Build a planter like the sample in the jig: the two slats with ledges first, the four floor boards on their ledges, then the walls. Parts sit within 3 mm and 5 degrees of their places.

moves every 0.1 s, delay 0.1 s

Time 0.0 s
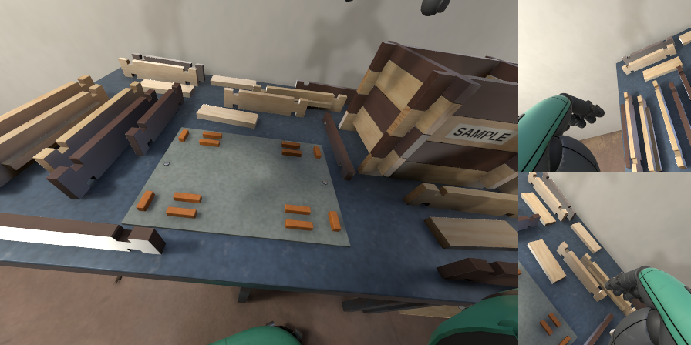C547 R533492310500600500471500596096t515488623i521606624m504606625r487607622l472604602e608494275 L424475289500600500528500404096t515512623i521394624m504394625r487393622l472396602e394484216 E482527

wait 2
R500501500 L500501500
Re503496497 Le498496496
R500501500e505493495 Le497493494
Re506490494 Le496491492
Re507490494 L500502500e496491492
Re507488492 Le496489490
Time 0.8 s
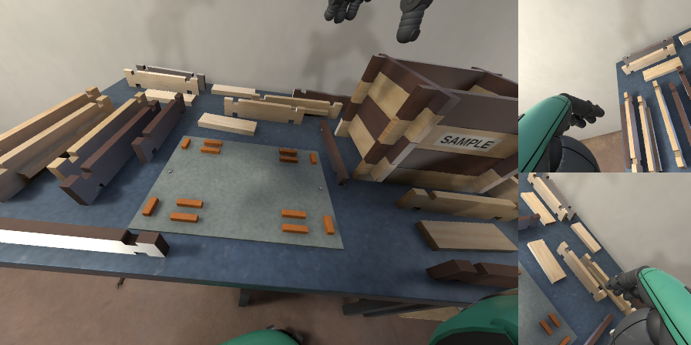C546 R532499313500600500470500595096t515488623i521606624m504606625r487607622l472604602e610497276 L423481291500600500529500404096t515512623i521394624m504394625r487393622l472396602e392487215 E482527

R500502501e508487491 Le496488489
Re508486491 Le496487488
Re508484491 L500501499e496485488
R500501499e508483490 Le496484488
R500501499e507482490 Le497483488
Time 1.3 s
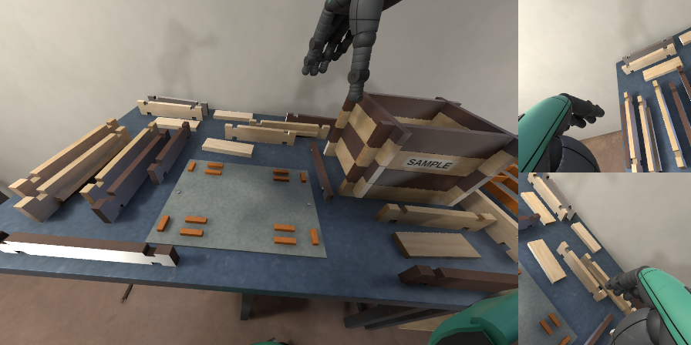C542 R530512319500600500470500595096t515488623i521606624m504606625r487607622l472604602e611503278 L421494297500600500529500404096t515512623i521394624m504394625r487393622l472396602e389495215 E482527

Re507482490 L500501500e498483488
Re506483491 Le498484489
Re505483492 L500500500e499484490
R500500499e505484492 Le499484491
Re505484493 Le499485491
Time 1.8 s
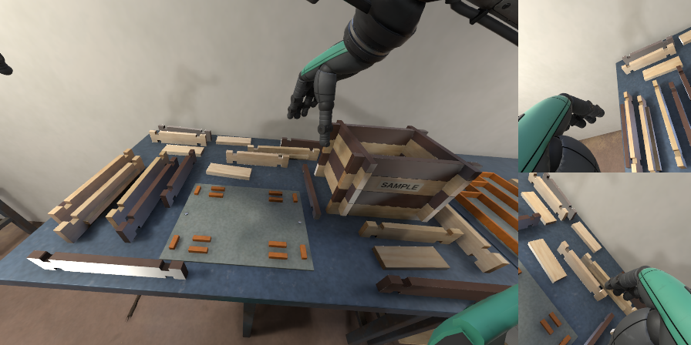C538 R527528326500600500470500595096t515488623i521606624m504606625r487607622l472604602e612510281 L419511303500600500530500405096t515512623i521394624m504394625r487393622l472396602e386502215 E482527

Re504485494 Le499486492
R500499500e503487495 L500499499e499488493
R500499500e502489496 Le500490495
Re502491496 Le500491496
Re502493497 Le500493497
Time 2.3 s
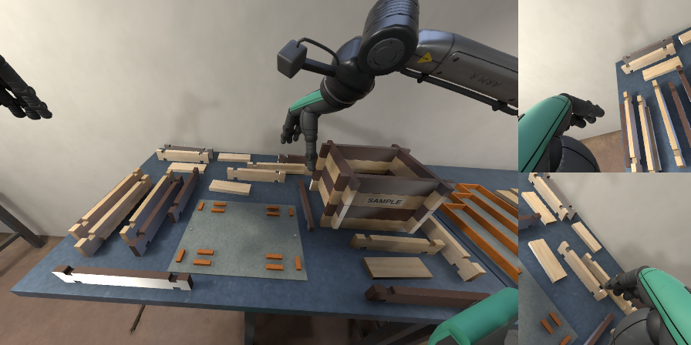C536 R525540331500600500469500595096t515488623i521606624m504606625r487607622l472604602e612514283 L417522308500600500530500405096t515512623i521394624m504394625r487393622l472396602e384506216 E482527

R500498499 L500498500
hold
hold
hold
hold
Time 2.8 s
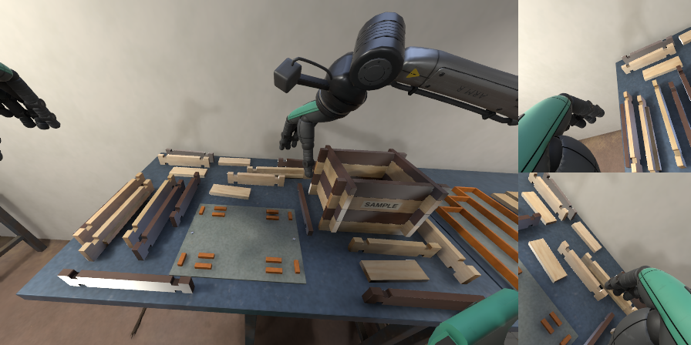C535 R525542332500600500469500595096t515488623i521606624m504606625r487607622l472604602e612515283 L416525309500600500530500405096t515512623i521394624m504394625r487393622l472396602e384507216 E482527

hold
B500501499
B502508492
B505520481
B508534469
B511546458
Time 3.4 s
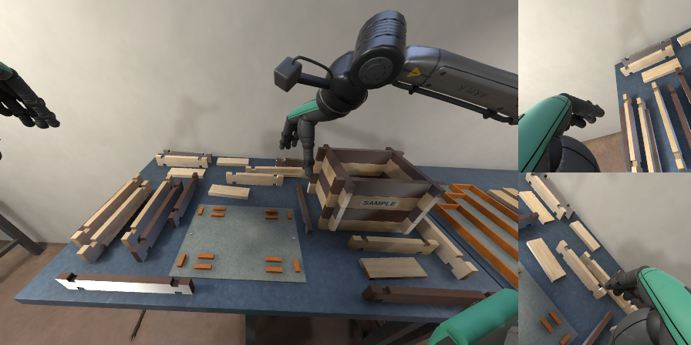C535 R525542332499600500469500595096t515488623i521606624m504606625r487607622l472604602e611515283 L416524309499600500530500405096t515512623i521394624m504394625r487393622l472396602e382507216 E482527

B514554450
B516559446
R500500501 B516560444
B516557446
B514551451
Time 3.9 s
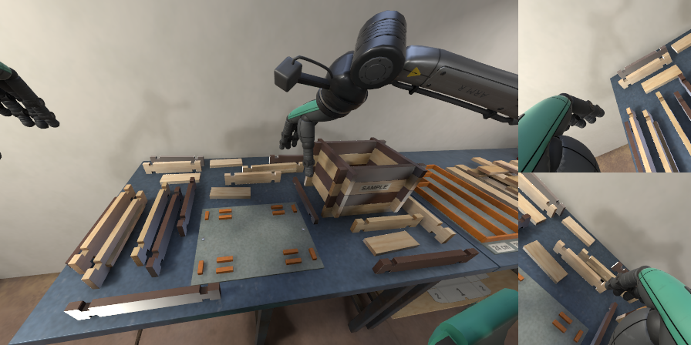C535 R525542332500600500469500595096t515488623i521606624m504606625r487607622l472604602e613515283 L417525309500600500530500405096t515512623i521394624m504394625r487393622l472396602e384507216 E482527

B511543459
L503499500 B508532469
B505519482
hold
hold
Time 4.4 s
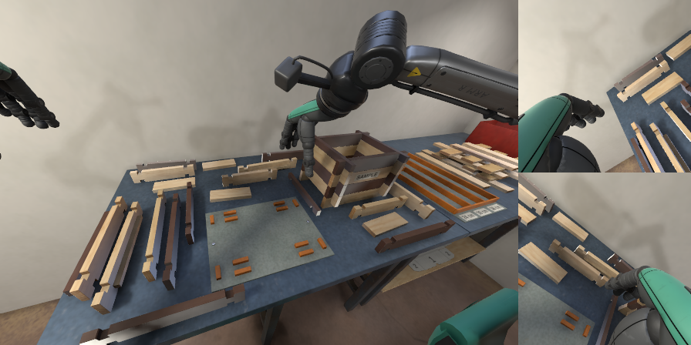C535 R525542332500600500469500595096t515488623i521606624m504606625r487607622l472604602e614515283 L417525309500600500530500405096t515512623i521394624m504394625r487393622l472396602e385507216 E482527

hold
hold
hold
hold
hold
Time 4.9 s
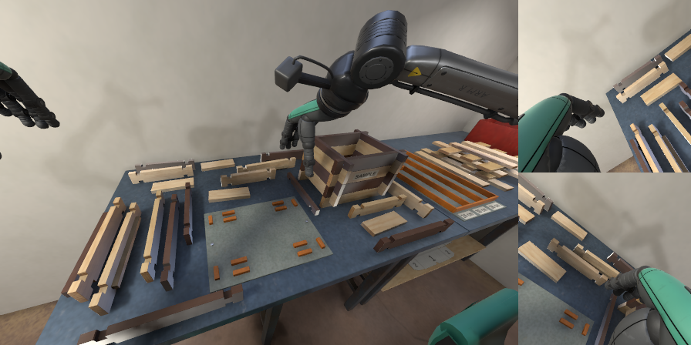C535 R525542332500600500469500595096t515488623i521606624m504606625r487607622l472604602e612515283 L417525309500600500530500405096t515512623i521394624m504394625r487393622l472396602e384507216 E482527

hold
E501501
E513511
E537529
E561547
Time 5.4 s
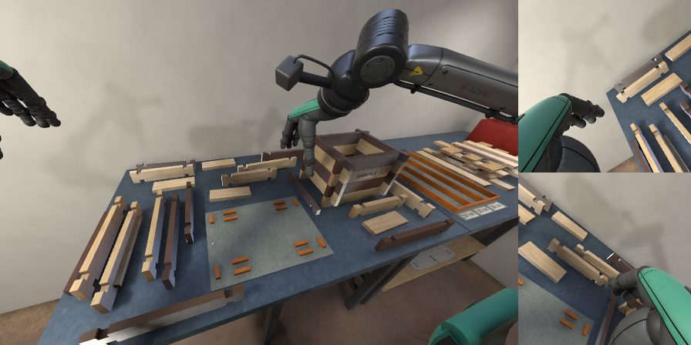C536 R526542331500600500470500596096t515488623i521606624m504606625r487607622l472604602e613515282 L417524310500600500529500404096t515512623i521394624m504394625r487393622l472396602e383507217 E483528

E569554
E555542
hold
hold
hold
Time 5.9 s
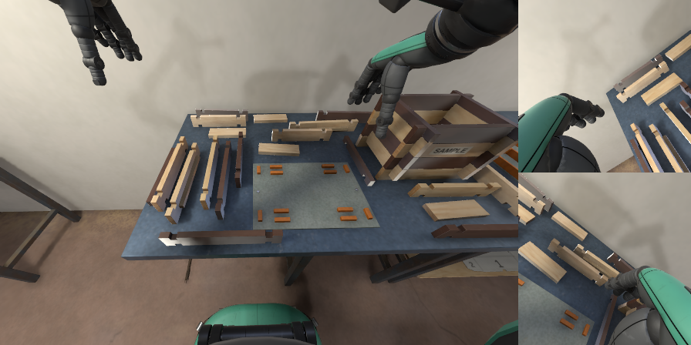C549 R555537324500600500498500600096t515488623i521606624m504606625r487607622l472604602e625510253 L445519334500600500501500400096t515512623i521394624m504394625r487393622l472396602e386502254 E499541

hold
hold
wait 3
Li501500500r500513502l500503502
Li502500500m501500500r500546492l502524507
Li502500500m502500500r502561468l506556494
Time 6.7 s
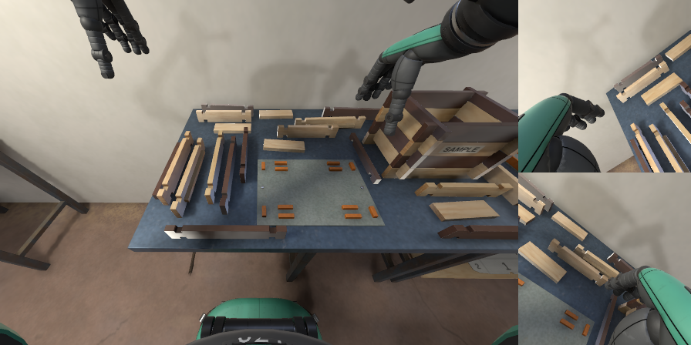C549 R557537324500600500500500600096t515488623i521606624m504606625r487607622l472604602e625510251 L446519335500600500500500400096t515512623i522395624m504394625r487402623l472398604e387502256 E500541

Lr503549450l507561465
Lr502521455l504537454
Lr501504476l501509465
Ll500500488
Lr500499497l501500498
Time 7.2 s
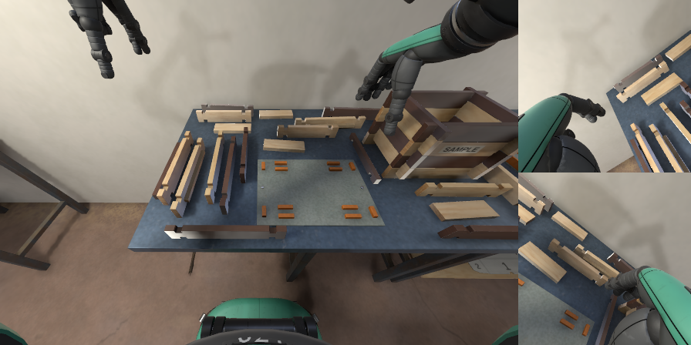C549 R557537324500600500500500600096t515488623i521606624m504606625r487607622l472604602e625510251 L446519335500600500500500400096t515512623i523394624m506394625r490460568l478462563e387502256 E500541

Ll501500498
Ri501500500r500487501l500497502 Ll500499497
Ri502500500m501500500r500460494l502476507
Ri502500500m502500500r502439468l506444494
Rm502500500r503450451l507439465
Rr502476457l504463454 Ll501500500
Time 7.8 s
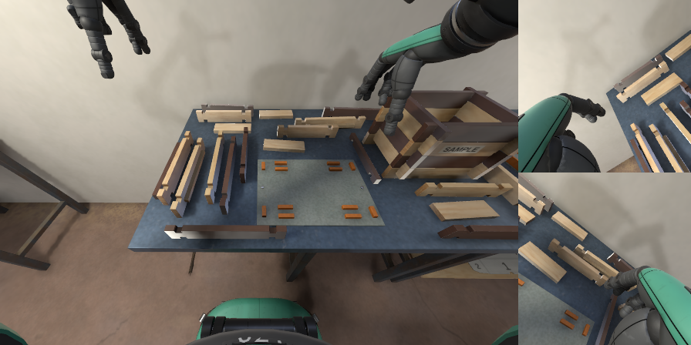C549 R557537324500600500500500600096t515488623i523605624m505606625r487564613l474575609e625510251 L446519335500600500500500400096t515512623i523394624m506394625r490459566l478461560e387502256 E500541

Rr501495478l501491465
Rl500500488
Rr500500495l501501495
R500491500r500501496
R500479500r500500498
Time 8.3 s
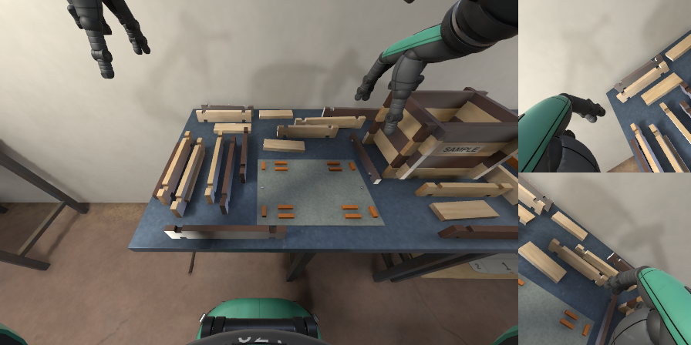C549 R557537324500600500500500600096t515488623i523606624m506606625r490539569l479538562e625510251 L446519335500600500500500400096t515512623i523394624m506394625r490459566l479461560e387502256 E500541

R500472500r500500499
R500470500r500500499
R500478500
hold
hold
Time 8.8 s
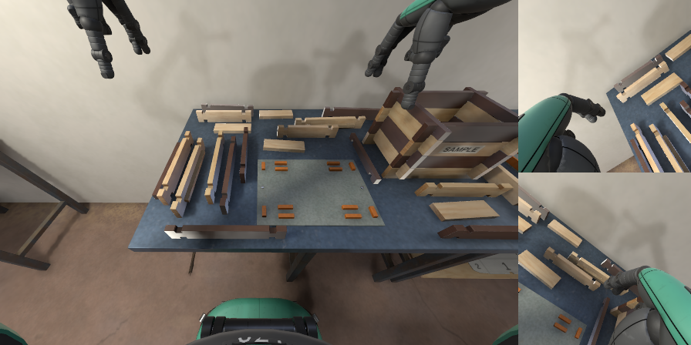C549 R557524324500600500500500600096t515488623i523606624m506606625r490540566l479539560e623505253 L446519335500600500500500400096t515512623i523394624m506394625r490459566l479461560e387502256 E500541

hold
hold
R498500499500500502500
R494502499498501505500
R489504498496501509500
R483506498495502513500
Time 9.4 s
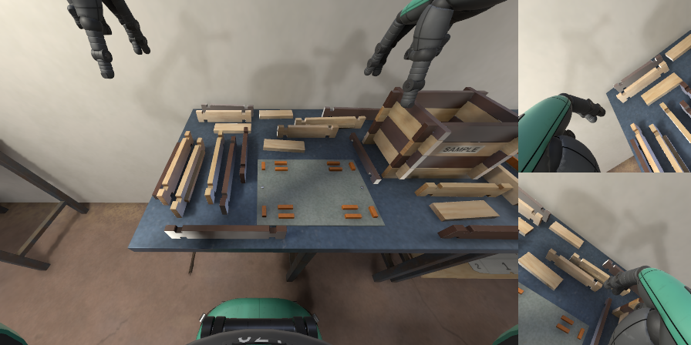C549 R556524323497600499500501600096t515488623i523606624m506606625r490540566l479539560e623506253 L446519335500600500500500400096t515512623i523394624m506394625r490459566l479461560e387502256 E500541

R478506497493503517500 L500500500
R474505495490504522500
R470504493487505526500
R467500493485507530500
R465495493481509534500
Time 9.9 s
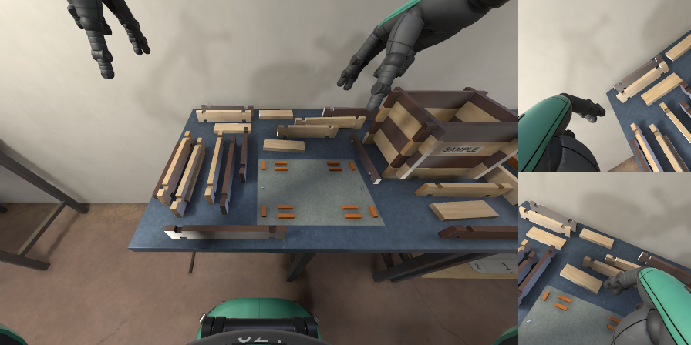C549 R542527321463592485503517598096t515488623i523606624m506606625r490540566l479539560e624508254 L446519335500600500500500400096t515512623i523394624m506394625r490459566l479461560e387502256 E500541

R466489494477512537500e502516504
R468482497473514539500e502518505
R472476502468516542500e502517503
R478469508463518544500e501517500
R488466516458520545500e502521501
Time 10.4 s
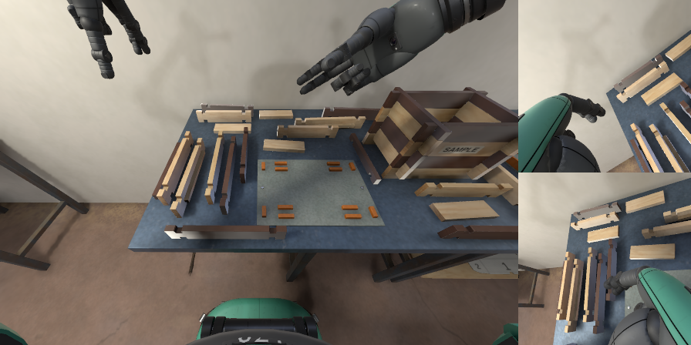C549 R522518318411535470497560580096t515488623i523606624m506606625r490540566l479539560e624516256 L446519335500600500500500400096t515512623i523394624m506394625r490459566l479461560e387502256 E500541

R500464526453521547500
R512467536449521548500
R525473545446520549500e502519497
R534481550444519549500e501519498
R537485549445517549500
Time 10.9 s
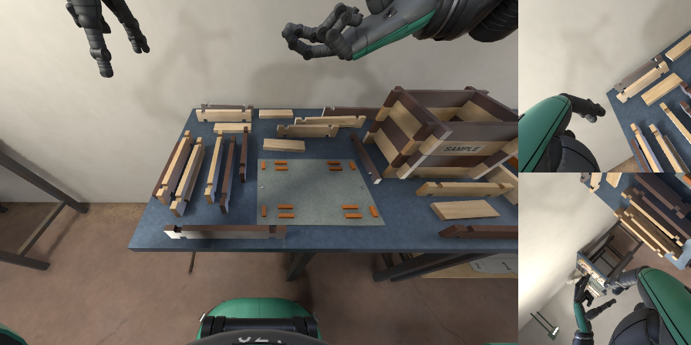C549 R524496335418446517448584518096t515488623i523606624m506606625r490540566l479539560e625525256 L446519335500600500500500400096t515512623i523394624m506394625r490459566l479461560e387502256 E500541

R533484543450514547500
R524482535455511544500
R513483527457508541500
R505487519458506539500
R499496513458504536500e496488508
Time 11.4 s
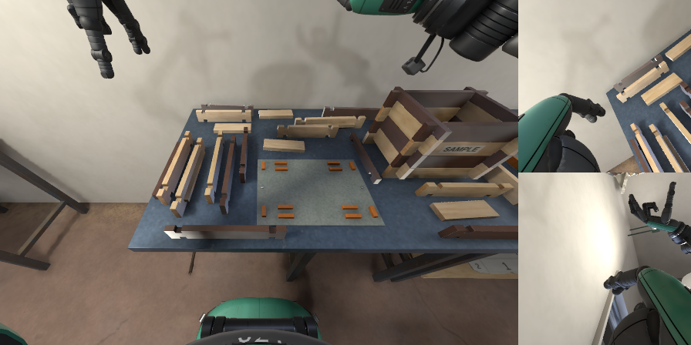C549 R541488359478452585402515484096t515488623i523606624m506606625r490540566l479539560e625528258 L446519335500600500500500400096t515512623i523394624m506394625r490459566l479461560e387502256 E500541

R495506508457503532500e495489509
R491515502456503528500e495490509
R491523497455504525500e495490508
R496527495456507521500e495489507
R506528495459510514500e495492507
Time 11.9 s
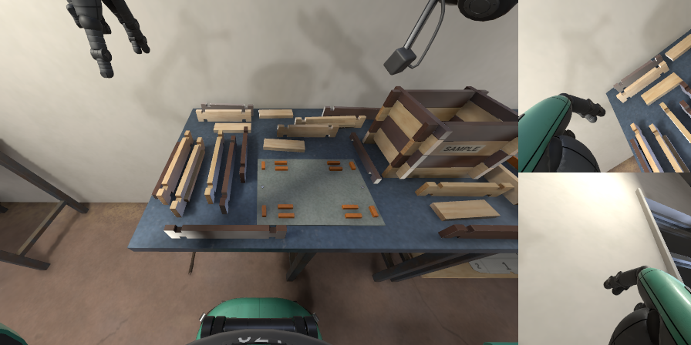C549 R539497363494531595414450511096t515488623i523606624m506606625r490540566l479539560e622521263 L446519335500600500500500400096t515512623i523394624m506394625r490459566l479461560e387502256 E500541

R516530496463510508500e496496506
R524529495466509503500e497499505
R527526492469507500500e497501505
R524523488471505499500e497502505
R521519483474502499500e497503505
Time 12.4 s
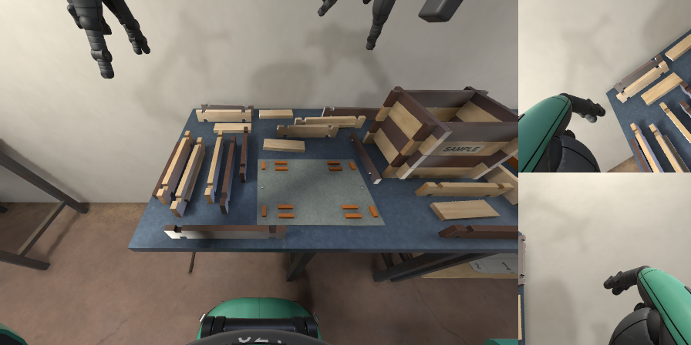C549 R548513359501579562423461551096t515488623i523606624m506606625r490540566l479539560e620521265 L446519335500600500500500400096t515512623i523394624m506394625r490459566l479461560e387502256 E500541

R518516479476499499500e497504505
R515513478478497499500e497503505
R512509478480496499500e496502506
R510507479482496499500
R509504481485495500500
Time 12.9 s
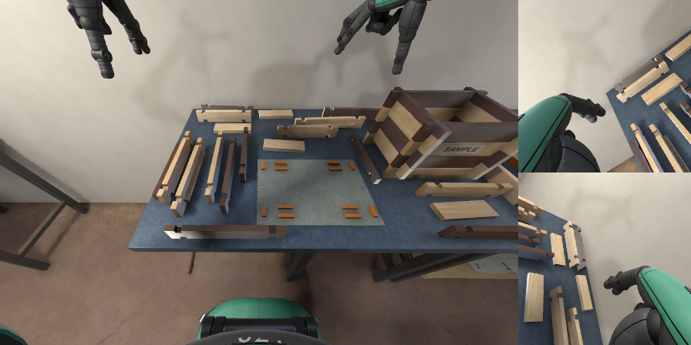C549 R557522348501597523421487560096t515488623i523606624m506606625r490540566l479539560e619523267 L446519335500600500500500400096t515512623i523394624m506394625r490459566l479461560e387502256 E500541

R507502482488495500500
R506501485490496500500e498503503
R505500489492497500500
R503500493495497500500
R501500496498498500500
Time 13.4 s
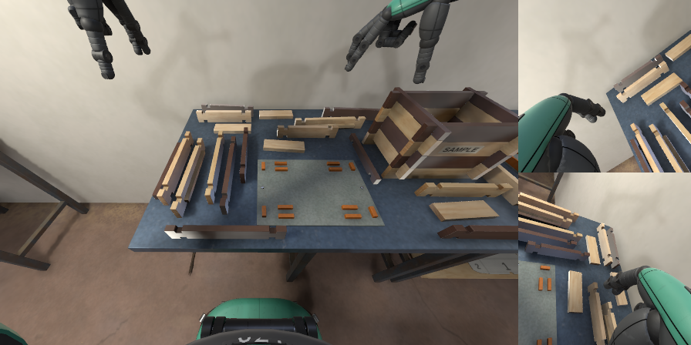C549 R561524338500600502417499555096t515488623i523606624m506606625r490540566l479539560e618524268 L446519335500600500500500400096t515512623i523394624m506394625r490459566l479461560e387502256 E500541

hold
hold
hold
Rt500504501i500493501m500496500 L501517499500505500500t500496501i501507501m500504500
Rt500509501i500487501m500491500 L502534499500511500500t500491501i501513501m500509500
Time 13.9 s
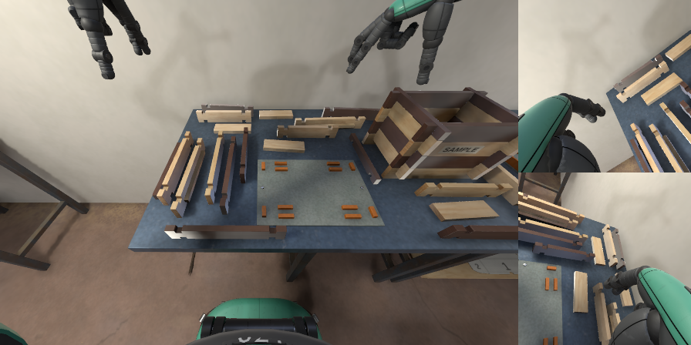C549 R561524337500600500416500554096t515488623i523605624m506606625r490540566l479539560e618524268 L446520335500600500499500400096t515512623i523395624m506394625r490459566l479461560e387502256 E500541

Rt500511501i501486501m500488500 L502542499500520500500t500489501i500514501m500512500
Rt500513500i501488500m500488500 L503541499500529500500t500487500i500512500m500512500
Rt500512500i500489500m500488500 L505541499500536499500t500488500i500511500m500512500
Rt500512500i500489500m500488500 L506541498500540499500t500487500i500511500m500512500
Rt500514500i500489500m500488500 L506541498500541500500t500486500i500511500m500512500
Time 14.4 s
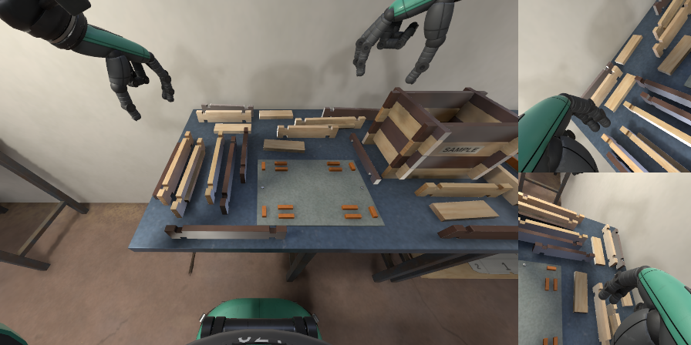C549 R561524337500600501416500554066t515506624i524584626m506588625r490540566l479539560e618524268 L449542334499600500452499412065t515494624i524416626m506412625r490459566l479461560e382513253 E500541

Rt500512500i500488500m500488500 L505541499500541500500t500488500i500512500m500512500e501511507
Rt500510500i500489500m500488500 L506541499500542499500t500490500i500511500m500512500e504507513
Rt500509500i500494500m500490500 L506542499500542499500t500491500i500506500m500510500
Rt500502500i500497500m500495500 L505545499500538500500t500498500i500503500m500505500
Rt500503500m500497500 L504545499501534500500t500497500m500503500
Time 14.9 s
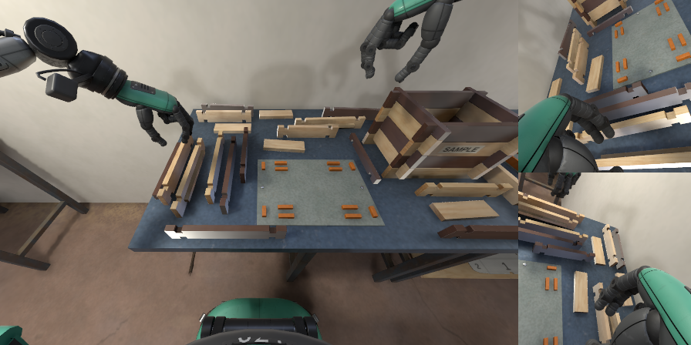C549 R561524337500600501416500554032t515523624i524569626m506570625r490540566l479539560e618524268 L452567334500600499403499476032t515477624i524431626m506430625r490459566l479461560e384520260 E500541

Rt500501500i500498500 L503542498501525500500i500502500
Rt500508499i499495499m500495499r500500498l500500498 L502534499500515500500t500492499i499505499m500504499r500500498l500500498
Rt500501500i500499500m500499500r500500499l500500499 L500520499500507500500t500499500i500501500m500501500r500501500l500500499
Rt500501500i500501500r500501500l500500501 Lt499500500i500499500l500500501
Rr500500501l500500501 Lt500502500r500500501l500500501
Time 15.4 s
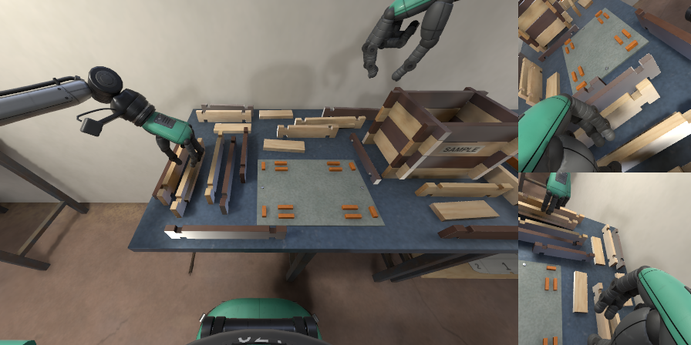C549 R561524337500600500416500554025t515526624i523566625m506567625r490540565l479539559e618524268 L453582333500600499400500502025t515473624i523434625m506433625r490460565l479461559e387525265 E500541

hold
Ri500501500m500501500 Li500499500
hold
L500505500t500496500i500505500m500505500e500498500
L500514501501501500500e502500503
L500517501t500496500i500506500m500505500
